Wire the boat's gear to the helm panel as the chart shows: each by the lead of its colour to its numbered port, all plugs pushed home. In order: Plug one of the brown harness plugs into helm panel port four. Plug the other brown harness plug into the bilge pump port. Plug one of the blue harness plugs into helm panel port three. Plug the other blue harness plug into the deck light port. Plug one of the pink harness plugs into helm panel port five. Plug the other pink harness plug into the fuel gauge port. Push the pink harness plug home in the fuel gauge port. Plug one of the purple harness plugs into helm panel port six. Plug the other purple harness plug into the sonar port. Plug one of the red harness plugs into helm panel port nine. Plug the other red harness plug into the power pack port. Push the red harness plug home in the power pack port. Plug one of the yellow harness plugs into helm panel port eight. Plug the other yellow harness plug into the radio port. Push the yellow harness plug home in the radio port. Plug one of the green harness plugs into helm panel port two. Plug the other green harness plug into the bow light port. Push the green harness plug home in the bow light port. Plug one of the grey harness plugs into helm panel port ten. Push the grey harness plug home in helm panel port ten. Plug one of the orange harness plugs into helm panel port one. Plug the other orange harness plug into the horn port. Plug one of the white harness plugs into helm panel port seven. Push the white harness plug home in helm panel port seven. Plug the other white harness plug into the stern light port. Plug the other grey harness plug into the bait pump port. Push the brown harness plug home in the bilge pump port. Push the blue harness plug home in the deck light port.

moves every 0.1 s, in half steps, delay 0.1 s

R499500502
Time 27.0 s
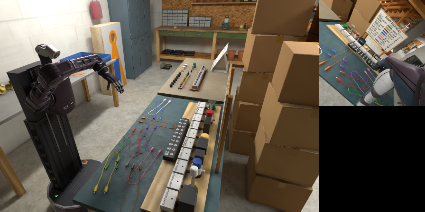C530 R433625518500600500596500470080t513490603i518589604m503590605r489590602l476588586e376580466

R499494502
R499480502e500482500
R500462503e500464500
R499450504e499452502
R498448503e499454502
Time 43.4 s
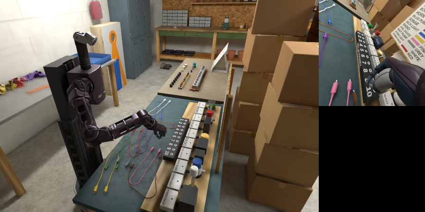C530 R502680474504600492586500551000t513535603i515543604m506537554r491535548l482534544e421650440

R538490557472480480500t499501502i499499501
R529490545479484485500t500501500r500500502l500500502
R515494523t501509497i502490497m500500499r500500499l500500499
R503498507498498496500t502514494i503485494m500500497r500500497l500500498
Rt502516494i503483493l501500498
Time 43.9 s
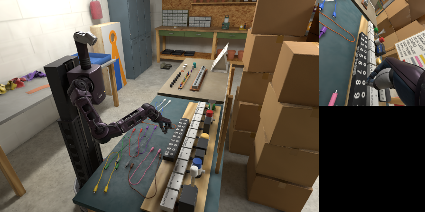C530 R509679482516597479580500560000t512535604i514543605m506536561r491534554l482533549e428651445

Rt501507498i501493498m500500497r500500498l501500498
Rt501504499i501496499r500500498
Rt501501499i500501500r500500499
Rt500492499i499511501m500500502r500500501l500500501
Rt500485500i498519501m500500504r500501503l500500503
Rt500485500i498520501
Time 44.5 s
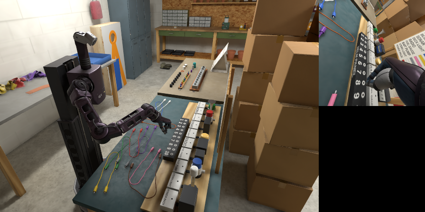C530 R509679482516597479580499560000t512530604i514545606m506536559r492534553l483533548e427651445

Ri499513499r500500502
Ri500505499
Ri500501499
hold
Rt501500500
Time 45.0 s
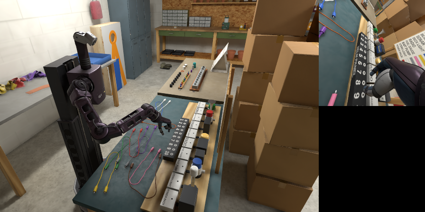C530 R509679482516597479580499560019t513517604i513562605m506536562r492534555l482533550e427651445

hold
Rt500501500i500499500
Rt500501500
R497488505
R494476508
R493472510
R492478511e505484493
R493488510
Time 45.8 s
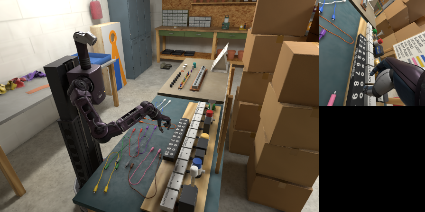C530 R508674483516596479580499560018t513518604i513561605m506536562r492534555l482533550e428649445

R497494505
hold
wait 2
R497502500502500501500
R492508497505502503500
R484518488513506506500e479516495
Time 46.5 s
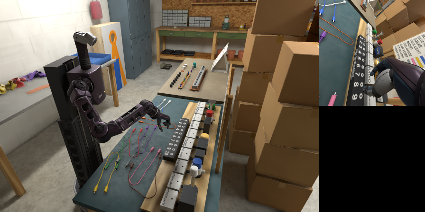C530 R507674483516597480580499560018t513518604i513561605m506536562r492534555l482533550e428648444

R475528477521512512500e466526493
R463538466530516516500e454532489
R454544458536520518500e442534485
R444548448541524522500e430536485
R438546436544530521500e420534485
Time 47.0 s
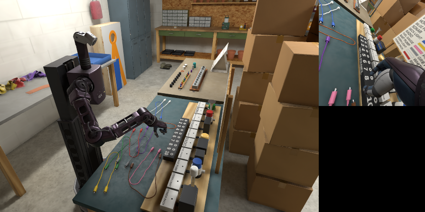C530 R498683476502600503587497549018t513518604i513561605m506536562r492534555l482533550e415656441

R431542428543532519500e413528485
R425534419543534519500e408520484
R423524415540536516500e407510485
R422514413538538512500e407500485
R424504414533536509500e412490486
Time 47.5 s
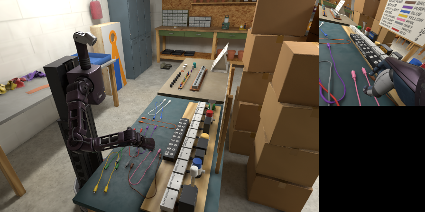C530 R480691457494591541598498519018t513518604i513561605m506536562r492534555l482533550e391660437

R429494417527532507500
R437484423524530505500
R446480432519526501500
R458478445514522500500e455476490
R467480457510516500500e465474490
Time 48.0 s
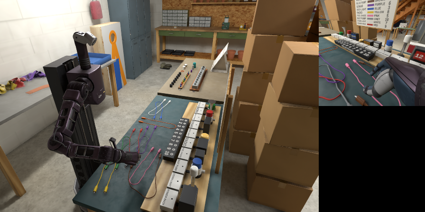C530 R463688438506579561600499492018t513518604i513561605m506536562r492534555l482533550e375656435

R478482469507510500500
R487490484504506501500
hold
hold
hold
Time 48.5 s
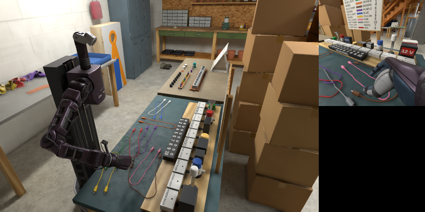C530 R459685432510576564599500484018t513518604i513561605m506536562r492534555l482533550e371653434

hold
R501524516499502502500t500505500i500495500
R501552530497506500500t500505499i500495499
R501570540498508499500t500504500i500496500
R500572542498508499500t500504499i500495499
R501566537500506500500t500500501i500499500
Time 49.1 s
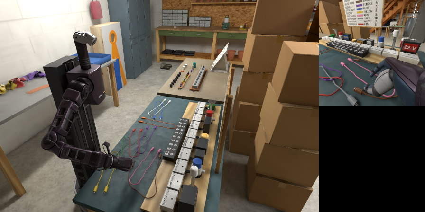C530 R460696438513577563598500481011t513523604i513556605m506536562r492534555l482533550e369660439

R501554530500504500500t500504499i500495499
R503540520t500502501i500497501
R502530514t500504500
Ri501497501
Rt500505500i501494500
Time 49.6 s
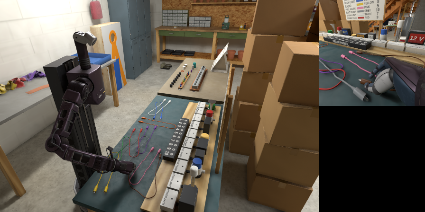C530 R460708443514577563598500478005t513526604i513552606m506536562r492534555l482533550e369665443

Ri501493500
Rt500503499i500495498
Rt501509496i502489495m500500499r500500498l500500499
Rt501515494i503484492m500500497l500500498
Rt502517494r500500497
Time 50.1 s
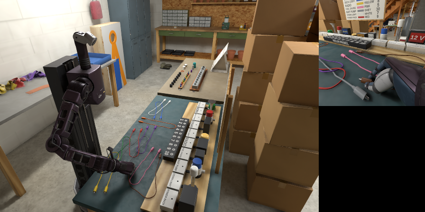C530 R460708443514577562598500478002t513527604i514548605m506537561r492534554l482533549e369665443

Rm500500497l501500498
Rm500500497r500500498l501500498
Rt502514495i501488495r500500498
R502500501t502509497i500493498m500500497r500500498l500500498
Rt502507498i500495499r500500498l500500498
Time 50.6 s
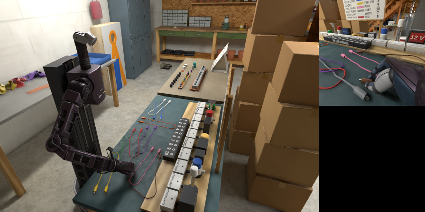C530 R460708443514577562598500478001t512528604i514547605m506537557r492534551l483533546e369665443

Ri501494498m500500498r500500498
Rt501507498m500501499r500501498l500501499
Ri501492497
hold
R503488500t500508498m500500499r500501499l500501499
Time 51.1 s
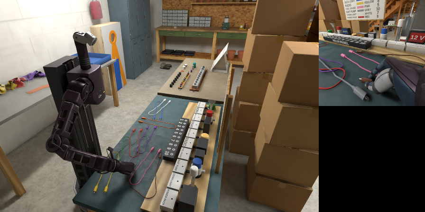C530 R460708443514577562598500478002t513528604i513549605m506538554r492535548l482534544e370665443

R504470498i501491497
R507446493504502498500
R509422491513504495500t501509497r499501499l500501499e497472480
R510404485524508490500m500500499
R510396483531510488500i502491497
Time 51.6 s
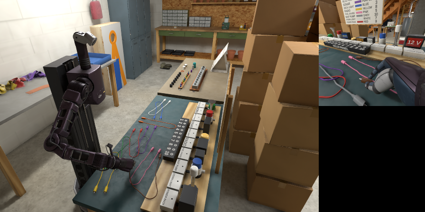C530 R462695442517573566597499476002t513528604i513548605m506537553r491536547l482535543e369660439

R509394477533510484500t501511497i502489496
R507398476534510483500t501513496i502487495
R506406475536510481500t502514495i502485494
R504410473537508479500t502515494i503484493
R504412473537508479500
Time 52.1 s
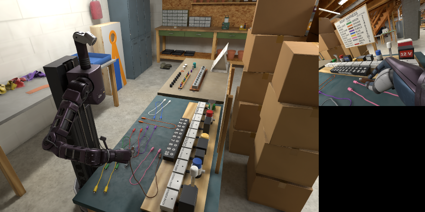C530 R464669436533547582594493466001t513529604i513548605m506537553r491536547l482535543e370660439

R504416473534508480500
R504416473535508478500t503515495e513504499
R503418475533508477500t502511497i500489496
R503420475533508477500t503512496i501488496
R503420475533506477500t503514495
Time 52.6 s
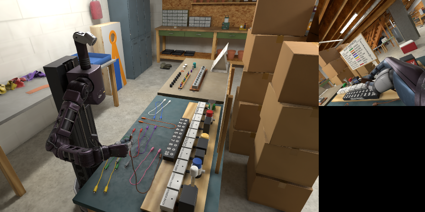C530 R465646428544513589589487457001t512529604i513548605m506537553r491536547l482535543e374661439

R502418477532506476500i503487495
R500416480530506475500t500507498i501492497
R494414481531506473500t499504499i500494498
R490410483531506473500t498498502i498501501m499499510r501498508l501497507
R484408484531504473500t499500502i499500501e515504503
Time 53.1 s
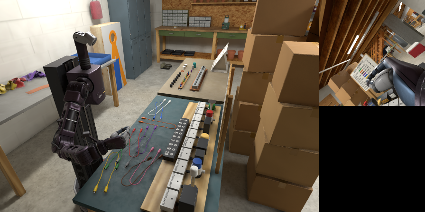C530 R464623422548478585584481448000t513534603i514543604m506537553r491536547l482535543e380664440

R480404486530504472500i500499501e514502500
R478410489526504474500t500504500l500500502e520506502
R486444495516502484500i501497499
Rt501510496i502490496m500500498r500500499l500501499
Rt501512496i502488496m500500497r500500497l501500498
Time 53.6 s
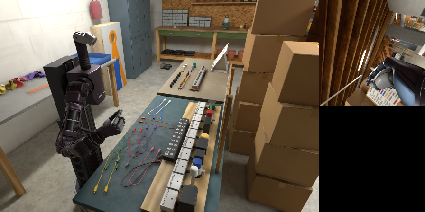C530 R460603419543453577578477442000t512534605i514543605m505536562r492534555l482532550e383664440

Rt500505498i500495498l501500498
R500498503t501503499i500497499
Rt501495500i500505500m500500501r499500501l500500501
Rt501487500i499514500m500500502
Rt500484500i498517500m500500503r500500502l500500502
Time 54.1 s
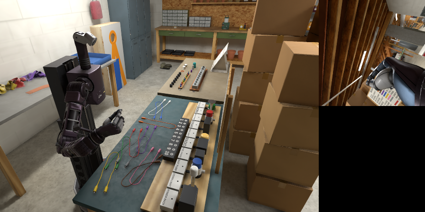C530 R460603419543453577578477442000t512532604i514545605m505536560r492534553l483533548e383664440

Rt500488500r500500502l500500501
Rl500500501
Ri500502500
hold
hold
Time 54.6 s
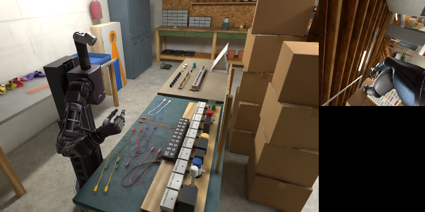C530 R460603419543453577578477442017t513518604i513560605m505536563r492534555l482533550e383664440

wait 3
R495498494
R484498474
R478488465
R483472473e510482485
R490466486e515486489
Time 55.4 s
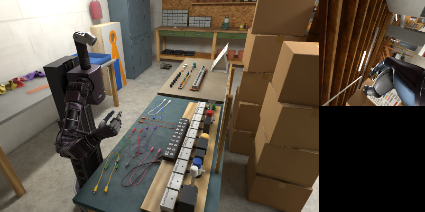C530 R457601413543453577578477442017t513518604i513560605m505536563r492534555l482533550e384662438

hold
hold
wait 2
R504500505497500500500
R512502511493502500500
R525508520484502501500
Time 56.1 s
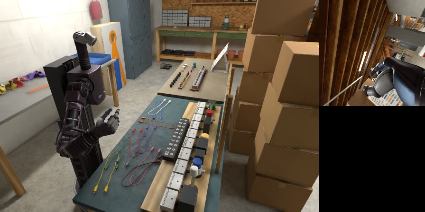C530 R457599412543454577578477442017t513518604i513560605m505536563r492534555l482533550e385661437

R537516531474504501500e511492495
R549522542463506501500e510488493
R556530552455506498500e516486492
R565538561445504498500e521484491
R569548569436504496500e524482490
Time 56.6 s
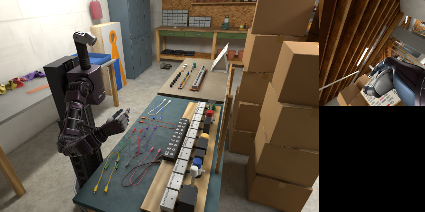C530 R468605422546478586576460448017t513518604i513560605m505536563r492534555l482533550e389658436

R570558574430504492500e523480489
R568568578422502489500e523478489
R562578578416498484500e525476489
R555586574412494482500e523474489
R549596569409488479500e521470488
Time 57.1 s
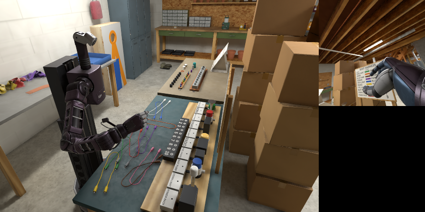C530 R486624440548530582570430485017t513518604i513560605m505536563r492534555l482533550e396653433

R539602562407484475500e521472488
R526604553408478471500e517472490
R517606542410474468500e514472490
R507604532414468468500e513470489
R499600519420466470500e510474490
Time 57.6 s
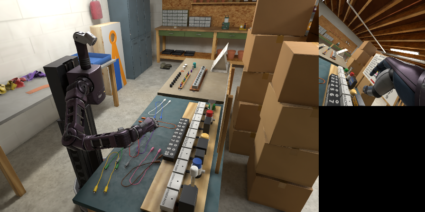C530 R494652453550572548547431555017t513518604i513561605m505536563r492534555l482533550e400646431

R490594510425462471500e506476492
R485586504432460471500e503476492
R481578499440460474500e503476492
R477568494447462477500e500480493
R477560491455464480500e499484494
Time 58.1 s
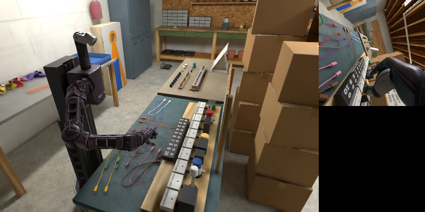C530 R491675453558579519509471595017t513518604i513561605m505536563r492534555l482533550e401641429

R479550492464468484500e498486496
R481538492472474487500e500490497
R485528494478480489500e500492497
R488518496486486492500e497494498
R494508498492492497500
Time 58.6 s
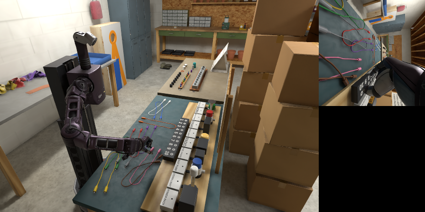C530 R487686450564576513483498599017t513518604i513561605m505536563r492534555l482533550e401638428

R497502500
hold
hold
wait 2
R509526504500500503500t500501500i500499500
R520552507499500504500
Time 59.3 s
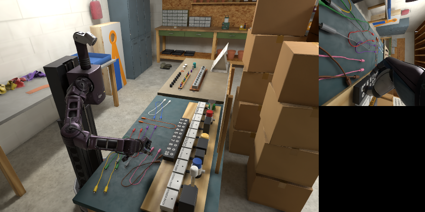C530 R486686450564576513481500598017t513518604i513560605m505536563r492534555l482533550e402639428

R527568510498500506500
R527568510497500508500
R523560509498498506500
R517550507499500504500t500504500i500495500
R511538505499500502500
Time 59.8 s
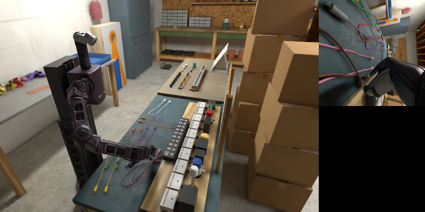C530 R493703451560579513480499598016t513519604i513560606m505536563r492534555l482533550e412648435

R507528505t500504500i500494500
Rt500504500i500494500
Ri500494500
R500500500t500504500i501494500
R500500500t500504500i501493499
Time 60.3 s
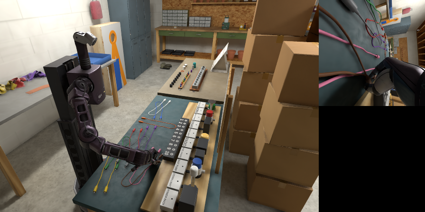C530 R494708452560579513480500598006t513525604i513551606m505536563r492534555l482533550e414650437

Rt500504500i501492499
Rt500501500i501495499
Rt501508498i502489497m500500499r500500499l500500499
Rt501515495i503483493m500500497r500500497l500500498
Rt502519494i504480492l501500498
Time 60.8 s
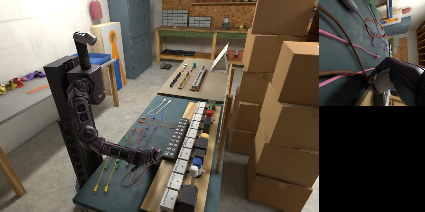C530 R494708452560579512480500598003t513527605i513548606m505536562r492534555l482533549e414650437

Rm500500497l501500498
Rm500500497r500500498l501501498
R499496502t502518494r500500498
R497480500i504480492m500500497r500500498l500500498
R494458498e487474481
